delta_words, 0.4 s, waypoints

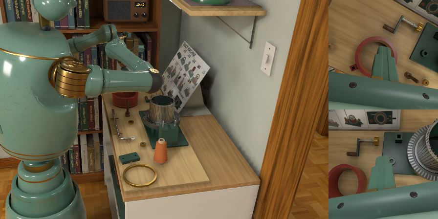R -65 664 1522, 56 77 32, 49 1 -87, 0. L -145 665 1669, 43 87 25, 49 1 -87, 0. Base. Camera 882, 3 48 88, 100 -6 0

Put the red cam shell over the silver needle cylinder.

R left 38 down 100 away 50 tipaway 0 L left 40 down 100 away 48 tipaway 0 B500500500
